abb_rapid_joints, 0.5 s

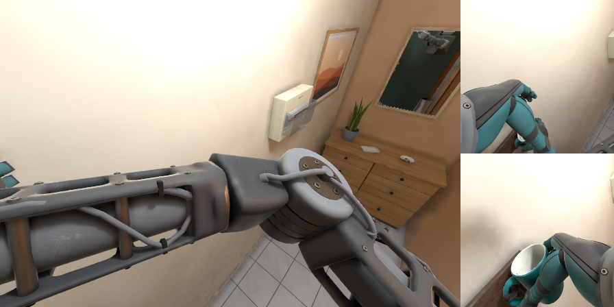R joints 110 -4 -75 84 46 -87 150, 535 228 941, 51 73 -45, 79 -61 -10, 96, tips 15 -12 123, 21 106 124, 4 106 125, -13 107 122. L joints 151 10 -92 47 -74 108 -141, 455 72 1151, -1 0 -100, -100 0 1, 96, tips 15 12 123, 21 -106 124, 4 -106 125, -13 -107 122. Torso joints 714. Base. Camera 237 -40 1114, 71 -37 -59, -46 -89 0
T_ROB_R: MoveAbsJ [110.0,-4.4,-74.7,83.8,45.5,-86.8,149.9], vmax, fine, tool0;
T_ROB_R: g_MoveTo 96.0;
T_ROB_R: Set_thumb [15.0,-12.0,123.1];
T_ROB_R: Set_index [21.1,105.7,124.2];
T_ROB_R: Set_middle [4.0,106.3,125.3];
T_ROB_R: Set_ring [-12.5,106.7,121.6];
T_ROB_L: MoveAbsJ [150.6,10.1,-91.7,47.4,-73.8,107.8,-140.6], vmax, fine, tool0;
T_ROB_L: g_MoveTo 96.0;
T_ROB_L: Set_thumb [15.1,12.0,123.1];
T_ROB_L: Set_index [21.1,-105.6,124.2];
T_ROB_L: Set_middle [4.0,-106.2,125.3];
T_ROB_L: Set_ring [-12.5,-106.9,121.5];
Set_torso [714.3];
Set_base [0.0,0.0,0.0];

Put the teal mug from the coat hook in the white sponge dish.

T_ROB_R: MoveAbsJ [110.0,-4.4,-74.7,83.8,45.5,-86.9,149.8], vmax, fine, tool0;
T_ROB_R: g_MoveTo 82.4;
T_ROB_R: Set_thumb [15.2,-1.0,124.2];
T_ROB_R: Set_index [21.0,95.2,125.3];
T_ROB_R: Set_middle [4.0,96.5,125.3];
T_ROB_R: Set_ring [-12.5,96.6,121.7];
